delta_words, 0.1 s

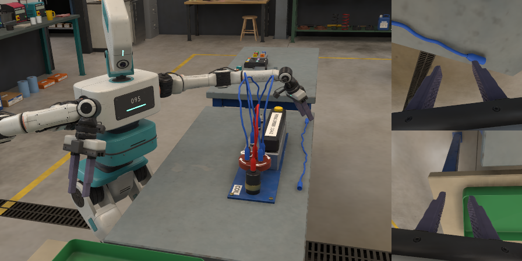R -386 663 1142, -17 93 -33, 89 0 -46, 44. L 526 764 1983, 48 86 15, -30 0 95, 61. Base. Camera 826, -1 38 92, 100 4 0

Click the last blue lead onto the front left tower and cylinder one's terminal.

R right 0 L down 13 B500500500
